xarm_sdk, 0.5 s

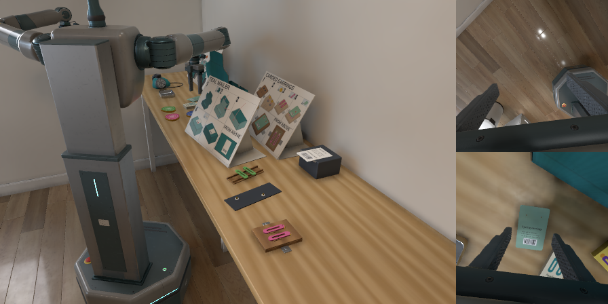R 733 -194 66, 0 0 -100, -60 -80 0, 76. L 540 460 255, 0 0 -100, 0 -100 0, 128. Base. Camera -1179 -691 665, 88 14 -46, 15 -99 0
right.set_servo_cartesian([733.3, -193.7, 65.8, 179.8, 0.1, -37.2])
right.set_gripper_position(506)
left.set_servo_cartesian([539.5, 459.8, 254.7, 179.9, 0.1, 0.0])
left.set_gripper_position(850)
base.move(0.0, 0.0, 0.0)

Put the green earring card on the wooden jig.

right.set_servo_cartesian([733.5, -194.4, 61.2, 180.0, -0.2, -37.2])
left.set_servo_cartesian([539.3, 459.8, 254.7, 179.9, 0.1, 0.0])
base.move(-0.2, 0.0, 0.0)
